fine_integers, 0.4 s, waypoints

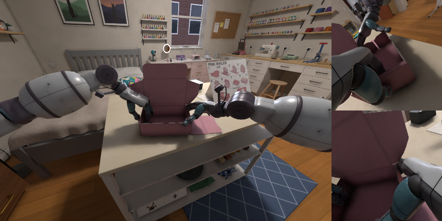R 745 -78 854, -8 81 -58, 98 -5 -19, 119, tips 31 -30 142, 29 152 135, 6 157 133. L 742 132 843, 1 -6 -100, -5 100 -6, 3, tips 22 -49 151, 29 -72 152, 6 -73 152. Base. Head 1 32. Camera 286 2 1183, 85 2 -53, 2 -100 0
74527,-7847,85358,-17202,-14834,-6841,11900,3082,-2996,14201,2931,15240,13477,575,15722,13323,74186,13169,84251,-828,31300,-941,326,2183,-4861,15064,2892,-7189,15249,606,-7265,15245,0,0,0,196,5582

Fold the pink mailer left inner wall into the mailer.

74564,-7676,84372,-17184,-15032,-7141,11900,2182,-2280,14525,2978,14952,13634,571,15478,13403,74185,13343,83619,-861,30969,-4605,0,2547,-7417,13875,2890,-5719,14678,626,-6598,14935,5,-15,0,211,5587
